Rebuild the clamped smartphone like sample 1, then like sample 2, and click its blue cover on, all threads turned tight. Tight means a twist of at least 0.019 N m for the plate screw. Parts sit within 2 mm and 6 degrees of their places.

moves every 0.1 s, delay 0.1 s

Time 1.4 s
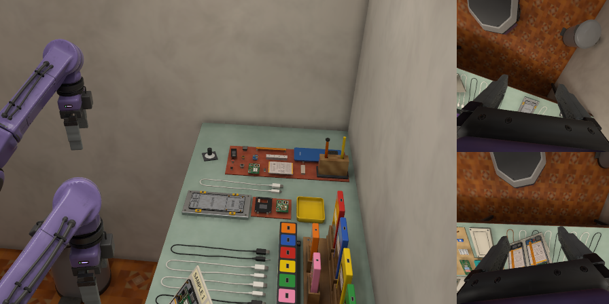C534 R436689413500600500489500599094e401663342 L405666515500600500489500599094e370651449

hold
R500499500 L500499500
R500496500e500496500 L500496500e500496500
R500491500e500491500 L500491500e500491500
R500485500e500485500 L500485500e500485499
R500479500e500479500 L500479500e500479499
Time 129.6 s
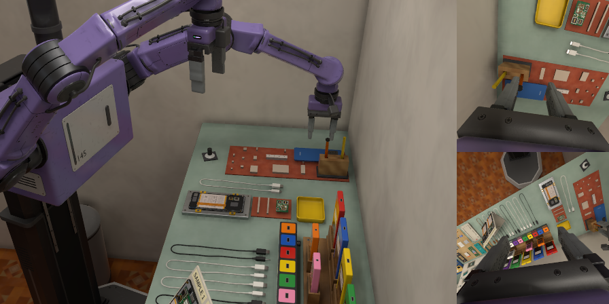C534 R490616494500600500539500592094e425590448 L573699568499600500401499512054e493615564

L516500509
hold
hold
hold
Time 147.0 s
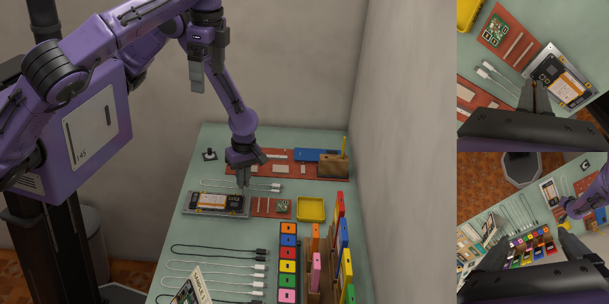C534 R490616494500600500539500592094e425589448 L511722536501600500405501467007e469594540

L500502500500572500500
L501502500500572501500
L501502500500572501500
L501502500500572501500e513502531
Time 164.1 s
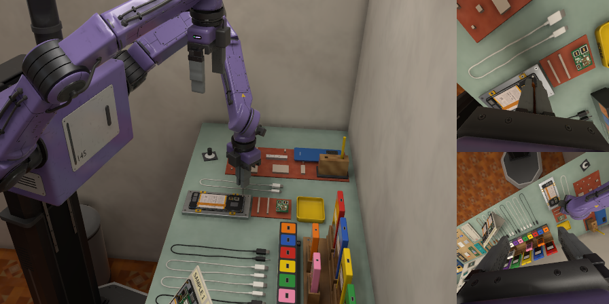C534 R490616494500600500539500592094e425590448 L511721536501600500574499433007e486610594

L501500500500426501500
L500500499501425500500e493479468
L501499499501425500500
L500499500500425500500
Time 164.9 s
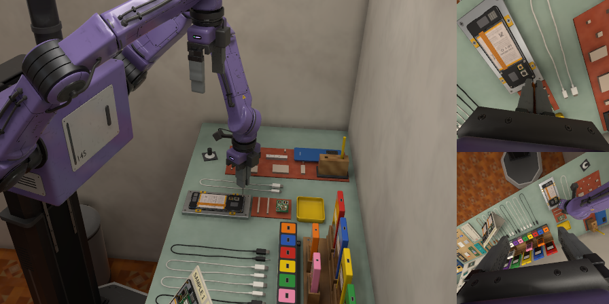C534 R490616494500600500539500592094e425590448 L511721536500600500562500578007e481597573

L500499500500426500500
L500499500500426500500e489494471
L500499500500426500500
L500500500500426500500
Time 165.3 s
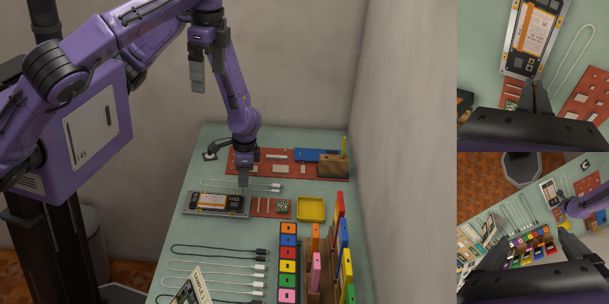C534 R490616494500600500539500592094e425590448 L511721536500600500486500599007e477593561

L500500500500426500500
L500500500500426500500
L500501500500438500500
L500504500500459500500
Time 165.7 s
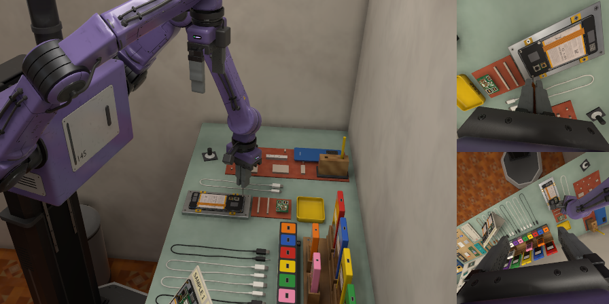C534 R490616494500600500539500592094e425590448 L511721536500600500419500558007e473593552

L500506500500492500500
L500505500500527500500
L500502500500553500500
L500502500500568500500e512501528
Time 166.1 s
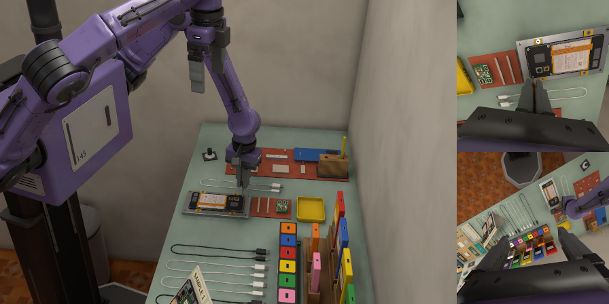C534 R490616494500600500539500592094e425590448 L511722536500600500414500551007e473593549

L500502500500573500500
L500502500500575500500
L500502500499575500500
L500502500500575500500
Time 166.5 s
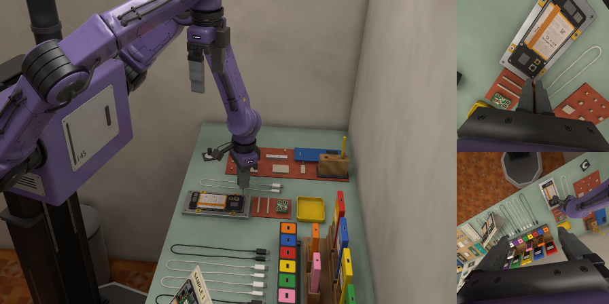C534 R490616494500600500539500592094e425590448 L511722536501600500473500596007e476594557

L500502500500575500500
L500502500500575500500
L500502500500575500500e514514538
L500502500500575500500
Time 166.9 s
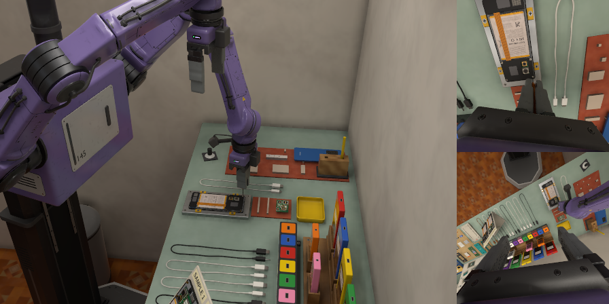C534 R490616494500600500539500592094e425590448 L511722536501600500551500586007e480595567

L500502500500575500500
L500502500500575500500
L500502500500575500500e511523537
L500502500500575500500
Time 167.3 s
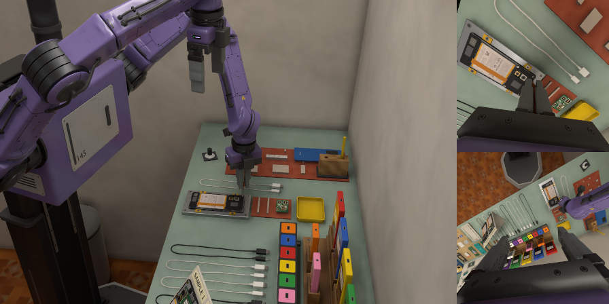C534 R490616494500600500539500592094e425589448 L511722536500600500597500523007e483600578

L500502500500575500500
L500502500500575500500e507526532
L501502500500564500500
L501503500500542500500
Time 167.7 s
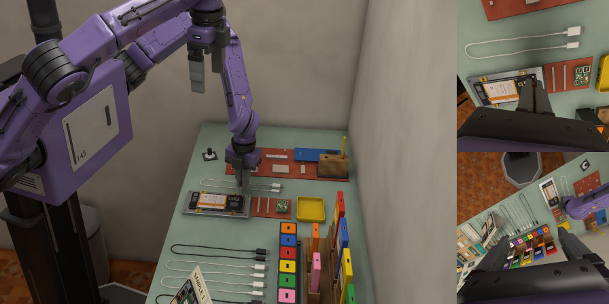C534 R490616494500600500539500592094e425590448 L511722536500600500584500446007e486607589

L501503500500534500500
L500503500500542500500
L500503500500559500500
L500503501499571500500e503523521
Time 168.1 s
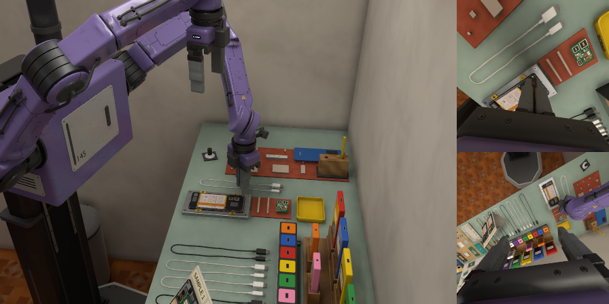C534 R490616494500600500539500592094e425590448 L511722536500600500553500415007e487611594

L500503501499576500500
L501503501499577500500e502525521
L500503501500578499500
L501503501500578500500
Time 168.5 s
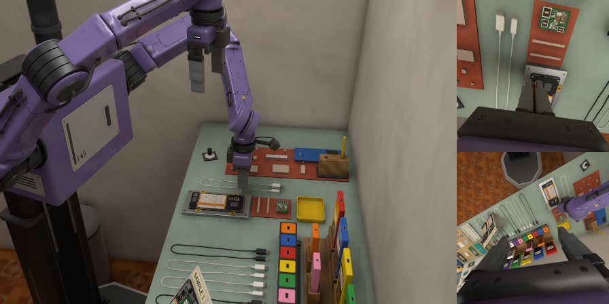C534 R490616494500600500539500592094e425590448 L511722536500600500477500403007e488618600

L501503500500578500500e501519514
L501503500500578500500
L501503500500565500500
L501503501500543500500
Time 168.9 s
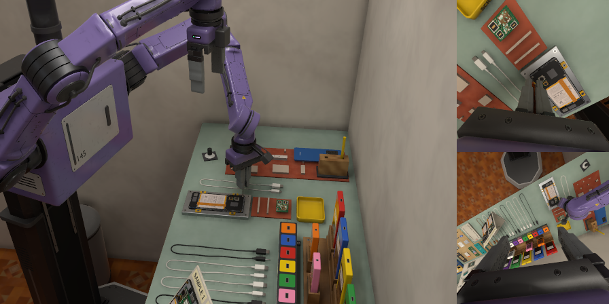C534 R490616494500600500539500592094e425590448 L511722536500600500412500452007e488624604

hold
hold
hold
hold
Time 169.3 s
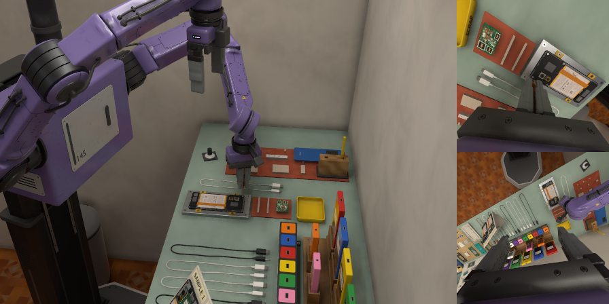C534 R490616494500600500539500592094e425590448 L511722536500600500403500476007e488625605

L502495503500495500500
L504489507500486500500
L511487517500467500500e489496516
L517490528500448500500e486497520
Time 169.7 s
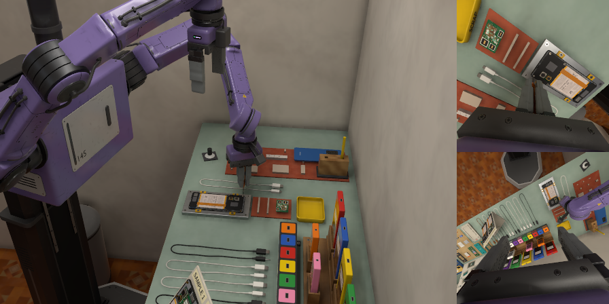C534 R490616494500600500539500592094e425590448 L512720537500600500405500469007e487625606

L521495537500434500500e484499523
L524498542500427500500e484498521
L524500543500425500500e485498518
L525500542501424500500e487497515
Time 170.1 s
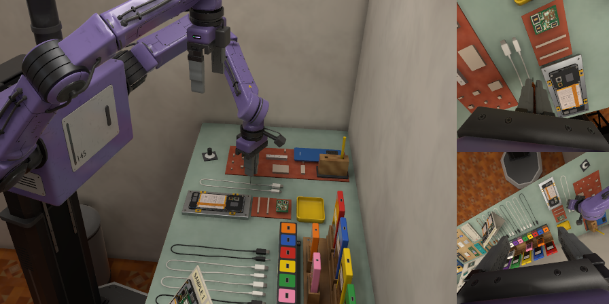C534 R490616494500600500539500592094e425590448 L518718548500600499447499415007e483624612

L525500542501424500500e488497512
L525500542501424500500e490496509
L525500542501424500500e491495507
L525500542500424500500e493494505
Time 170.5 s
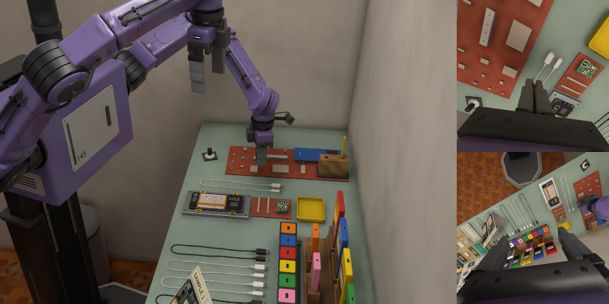C534 R490616494500600500539500592094e425590448 L526719561500600499527499404007e478624617

L525500542500424500500e494491502
L525500543500424500500e497491499
L525500543500424501500e499490496
L526499543500424501500e501490493
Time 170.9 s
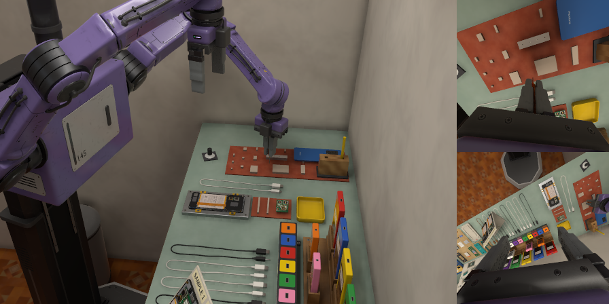C534 R490616494500600500539500592094e425589448 L534719575500600499589499455007e476621618

L525500542501425500500e504490490
L524501540501427500500e506491488
L518506531501439500500e508494488
L512510520500454500500e509498489
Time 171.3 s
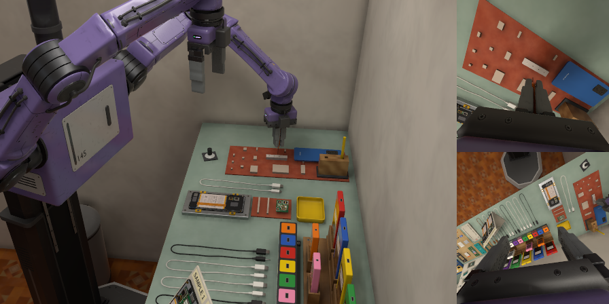C534 R490616494500600500539500592094e425590448 L542719588500600500594500534007e477619616

L506510510500473500500e507500492
Le504501496
hold
hold
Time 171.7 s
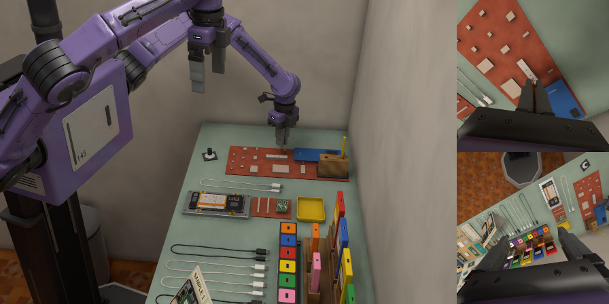C534 R490616494500600500539500592094e425589448 L545722592500600500579500562007e479618613

hold
L497500498
L496501497
L496503497
L497503498
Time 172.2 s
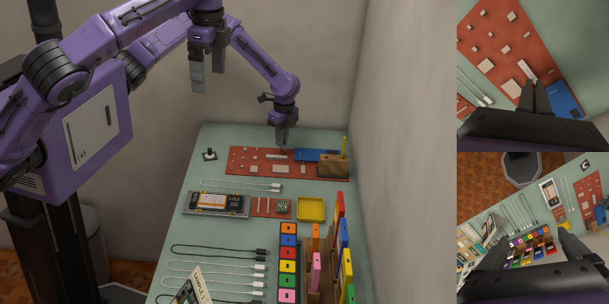C534 R490616494500600500539500592094e425589448 L544722591500600500578500562007e479618613

L498504499
L499504499
hold
L500503500
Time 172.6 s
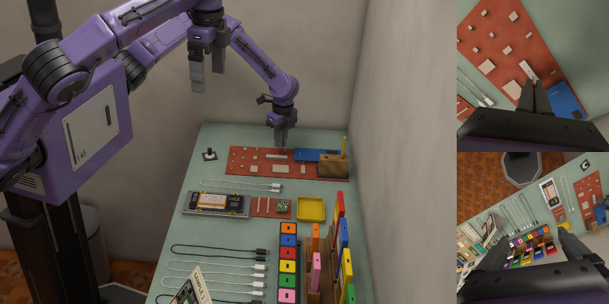C534 R490616494500600500539500592094e425589448 L543723591500600500579500562007e479618613

hold
L500500500
L499493499500499500500
L497486496500496500500
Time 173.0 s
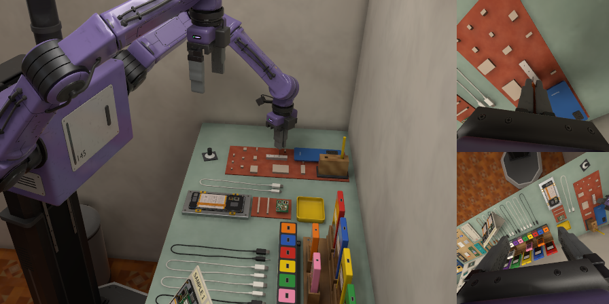C534 R490616494500600500539500592094e425589448 L543723591500600500579500562007e480618613

L489483482500488500500
L479486466500478500500e497473482
L469491449500468500500e501467469
L464496441500462501500e503465459
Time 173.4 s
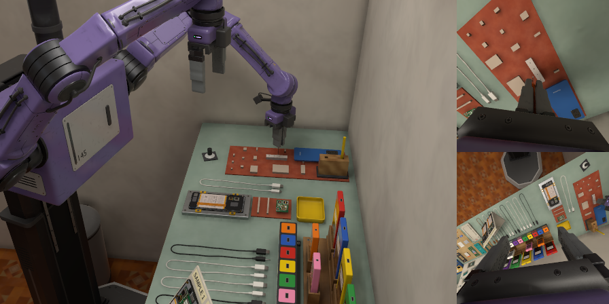C534 R490616494500600500539500592094e425589448 L541719587501600500572500569007e478613611

L461498437500460501500e504465451
L460500436500459501500e504468444
L459500435500459501500e501470439
L458500434500458500500e498473435
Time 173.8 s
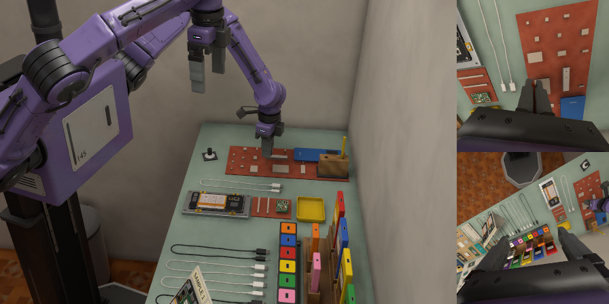C534 R490616494500600500539500592094e425590448 L530718568500600500538500593007e479602597

L458500434499458500500e495477433
L459500434499458500500
L459501435499458500500
L460501436499459501500
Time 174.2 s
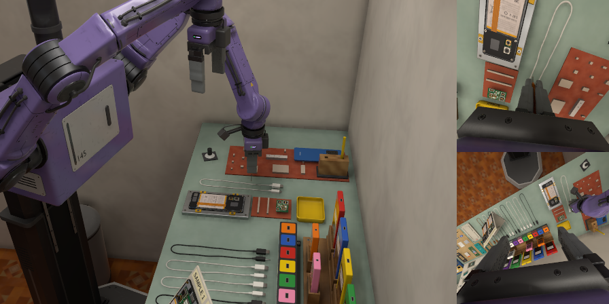C534 R490616494500600500539500592094e425589448 L517718547501600501493499600007e478594575

L463501440499462501500
L466501446499466500500
L474504459499474500500
L483506473499482500500
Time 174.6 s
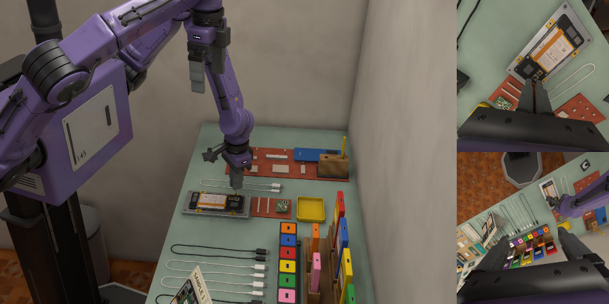C534 R490616494500600500539500592094e425589448 L505719528500600501452500588007e472591555

L492506486499490501500
hold
hold
L500500499
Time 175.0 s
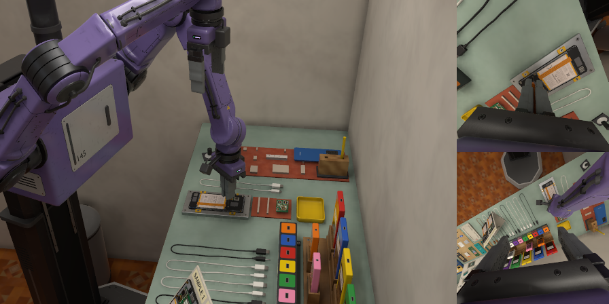C534 R490616494500600500539500592094e425589448 L501720521500600500438500579007e470591548

hold
hold
hold
hold
